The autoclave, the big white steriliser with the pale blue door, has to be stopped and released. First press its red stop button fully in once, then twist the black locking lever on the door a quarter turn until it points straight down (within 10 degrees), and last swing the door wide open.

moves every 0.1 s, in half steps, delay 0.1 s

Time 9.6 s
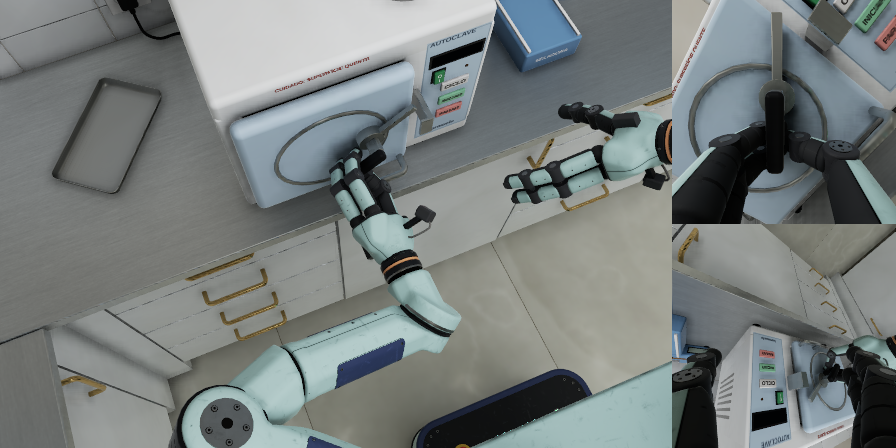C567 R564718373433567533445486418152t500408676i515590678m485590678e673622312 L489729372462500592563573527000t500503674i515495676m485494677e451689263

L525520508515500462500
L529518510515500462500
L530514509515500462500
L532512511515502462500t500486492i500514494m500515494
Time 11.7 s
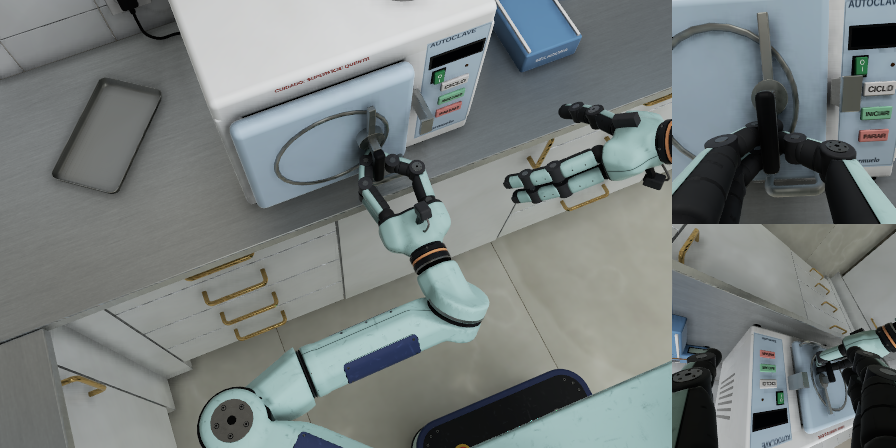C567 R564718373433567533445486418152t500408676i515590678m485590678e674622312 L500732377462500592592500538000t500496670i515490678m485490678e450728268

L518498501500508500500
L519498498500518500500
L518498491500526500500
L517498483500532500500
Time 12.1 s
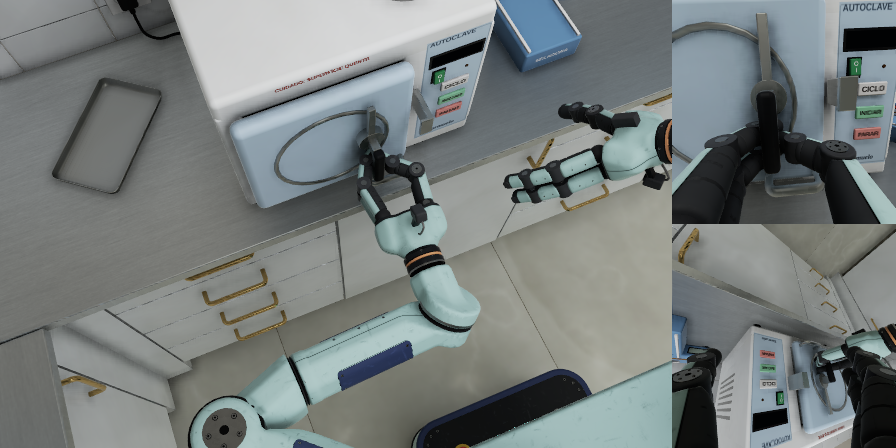C567 R564719373433567533445486418152t500408676i515590678m485590678e674622312 L501732376472499596596500528000t500497671i515490678m485490678e447719261

L517498476500536500500t500487491
R504498499 L516496469500536500500i500523490
R503498497 L511496460500536500500i500523489e497428410
L510496451500536500500e499446400
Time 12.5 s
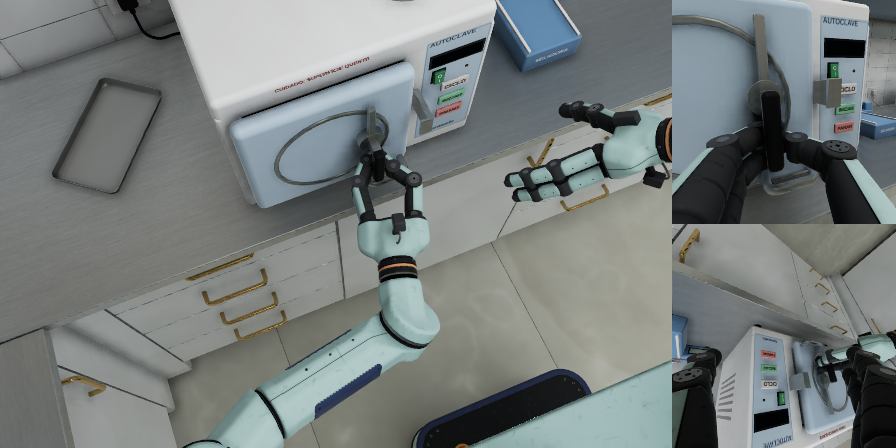C567 R564719374433567533445485418152t500408676i515590678m485590678e674622312 L501732374497499600600500503000t500499672i515492678m485492677e445703244

L506498447498534501500
L494502461498532501500
L492502471498530501500t500485491i500520490
R501500502 L495502471500526500500
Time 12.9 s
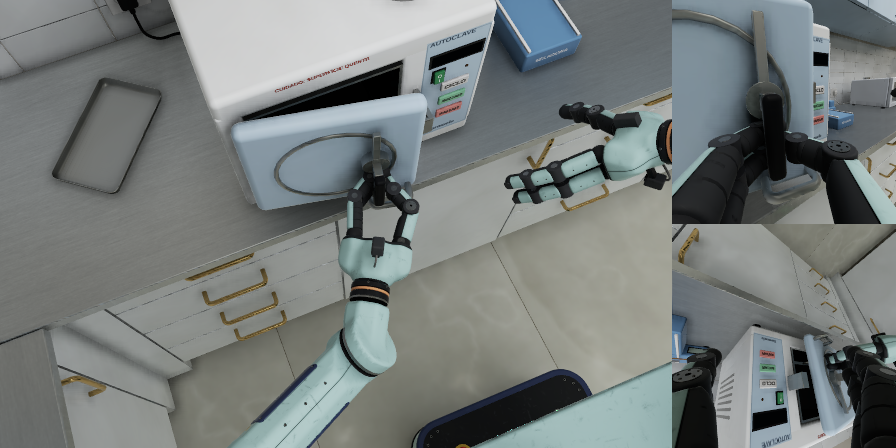C567 R564719373433567533445486417152t500408676i515590678m485590678e674623312 L502731364520500598598500480000t500498671i515494677m485494677e446701224

L496500473500520500500
R502500499 L497500477500516500500
L498500478500516500500
L498500478500516500500t500488493i500517491m500518491
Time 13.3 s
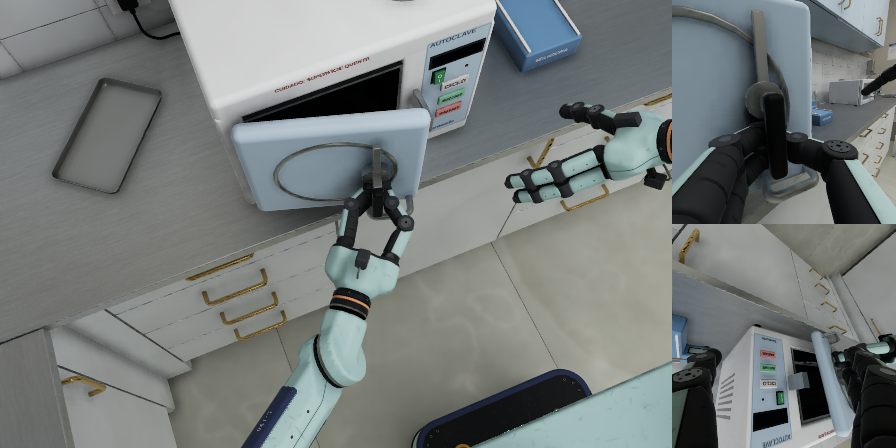C567 R565719373433567533445486418152t500408676i515590678m485590678e674623312 L502731359532500595595500468000t500498671i515494677m485494677e447714212

L493502475500514500500t500494496i500512494m500513494
L489502473500510500500t500490494i500516492m500516492
L489502470500508500500t500485491i500519490m500519490
L489500470500508500500t500484491i500520490m500520490e536594471
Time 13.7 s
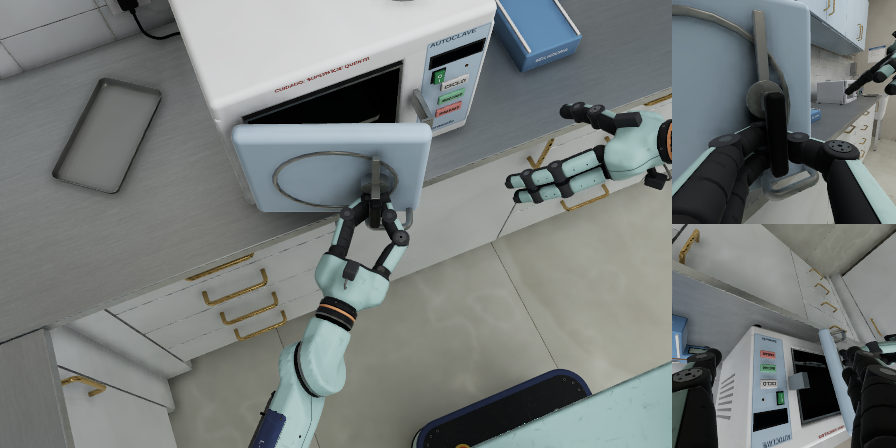C567 R565718373433567533445486418152t500408676i515590678m485590678e674623312 L501732353540500592592500460000t500500671i515495677m485495677e453738203

L488500469500510500500e532572476
L488500469501510502500m500519490e528552480
L482500458501510502500e529540469
L468498438500510500500
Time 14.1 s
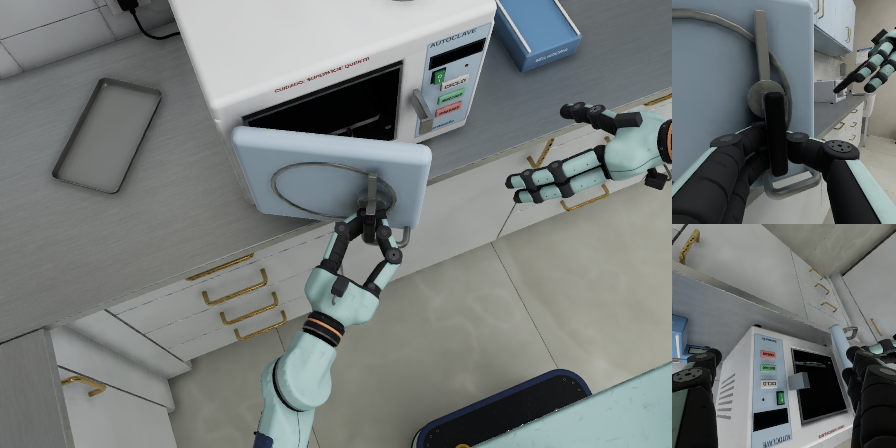C567 R565719373433567533445486418152t500408676i515590678m485590678e674623312 L498732345546500589589500454000t500500671i515495677m485495677e459750197

L454498424
L444498421502504499500
L437500428502504499500
L429500434
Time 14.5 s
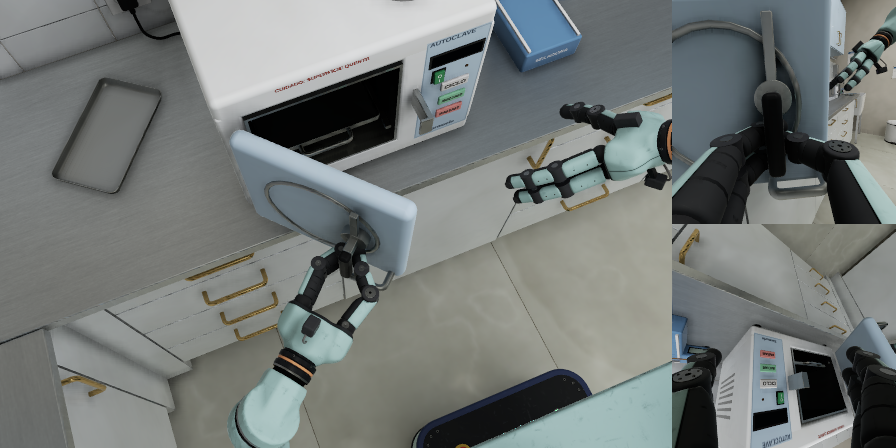C567 R564718373433567533445486417152t500408676i515590678m485590678e674623312 L487732329549500587587500451000t500500671i515496677m485495677e469756184

L424498441e524506473
L419498447e513502484
L415498455e502496493
L411498463t500484491e491488502
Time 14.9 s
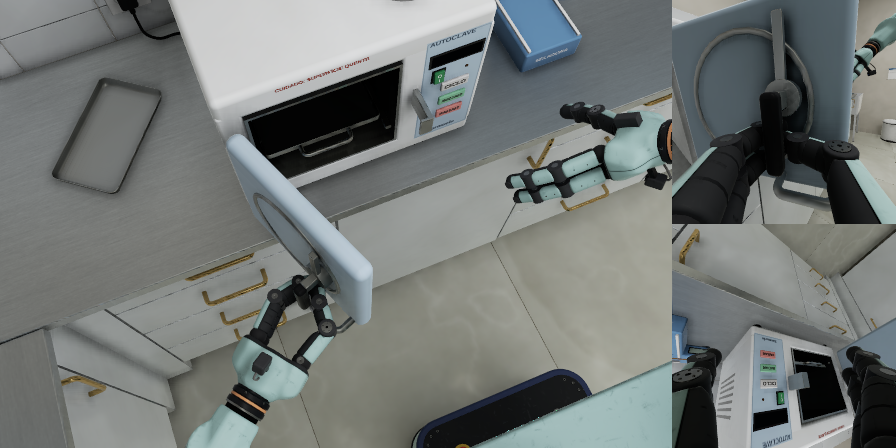C567 R565719373433567533445486418152t500408676i515590678m485590678e674623312 L470732318549500587587500451000t500499671i515495677m485495677e472757180

L412500473e483484511
L417500482e480484516
L429500488t500487493i500516491m500516491e478484520
L441500494t500502499i500502496m500502496e481486518
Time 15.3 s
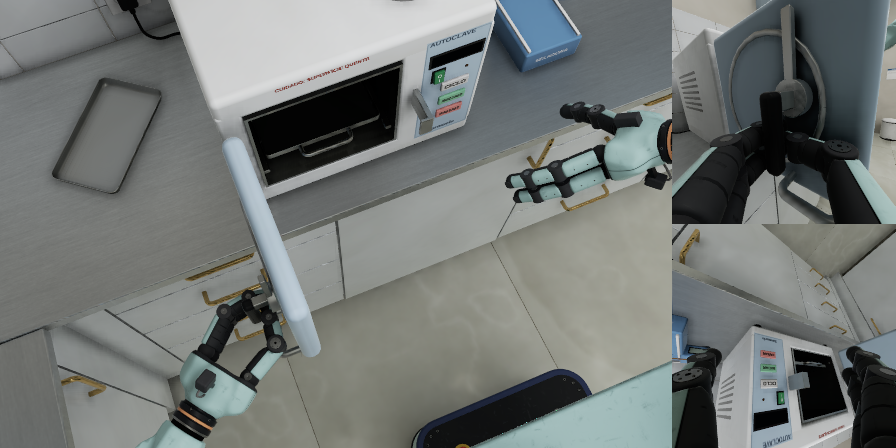C567 R565719373433567533445486418152t500408676i515590678m485590678e674622312 L453732314550500587587500450000t500499671i515495677m485495677e468753183

L453498496t500521504i500485500m500485500e483490517
L462498497t500523505i500479501m500479501
L473500501t500527507
L481500502t500515503i500488501m500489501
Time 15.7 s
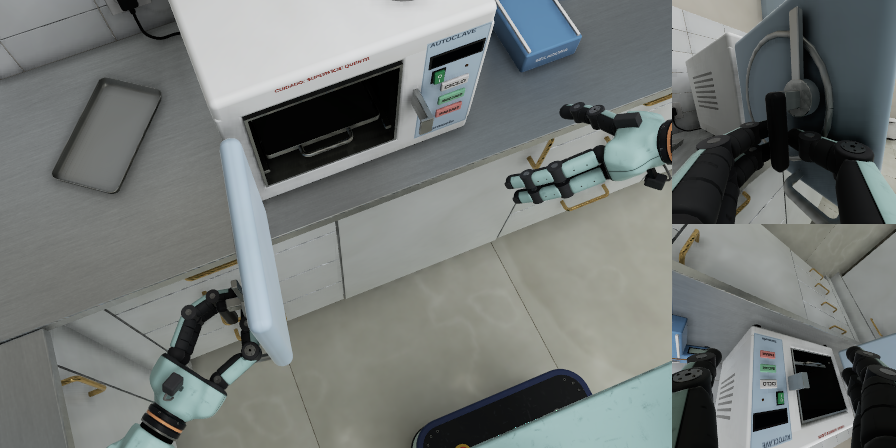C567 R564719373433567533445486418152t500408676i515590678m485590678e674623312 L444732313549500587587500451026t500524676i515476678m485475678e465751186

L486500501i500495500m500495500
R500500500 L487500500m500498500
L491500502
hold
